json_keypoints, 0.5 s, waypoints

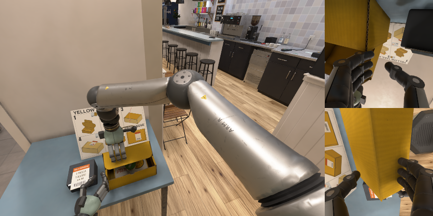R 613 8 204, 4 0 -100, -100 4 -4, 78, tips 0 -49 145, 23 46 147, 0 47 147, -23 47 147. L 561 116 114, 94 -35 -4, 35 94 -4, 24, tips 0 21 145, 23 -18 146, 0 -20 146, -23 -20 146. Base. Camera 133 -31 734, 78 -29 -56, -35 -94 0
{"right": {"points": [608.7, 7.3, 323.9, 661.9, 5.7, 205.8, 564.4, 9.4, 202.2], "thumb": [0.0, -48.6, 144.7], "index": [23.0, 46.5, 147.1], "middle": [0.0, 46.7, 147.0], "ring": [-23.0, 46.6, 146.7]}, "left": {"points": [448.5, 158.3, 119.2, 568.4, 136.7, 113.0, 553.2, 95.7, 114.9], "thumb": [0.0, 21.4, 144.7], "index": [23.0, -18.4, 145.9], "middle": [0.0, -20.0, 146.3], "ring": [-23.0, -20.1, 146.2]}, "base": [0.0, 0.0, 0.000]}

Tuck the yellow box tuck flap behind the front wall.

{"right": {"points": [620.7, 7.2, 312.0, 666.4, 5.9, 190.9, 569.5, 9.5, 193.1], "thumb": [0.0, -49.0, 144.6], "index": [23.0, 46.5, 146.1], "middle": [0.0, 46.4, 146.7], "ring": [-23.0, 45.0, 146.8]}, "left": {"points": [448.5, 158.2, 114.2, 568.5, 137.1, 107.0, 553.0, 95.5, 108.3], "thumb": [0.0, 22.0, 144.9], "index": [23.0, -23.1, 147.8], "middle": [0.0, -20.2, 146.3], "ring": [-23.0, -20.0, 146.3]}, "base": [0.1, -0.2, 0.000]}
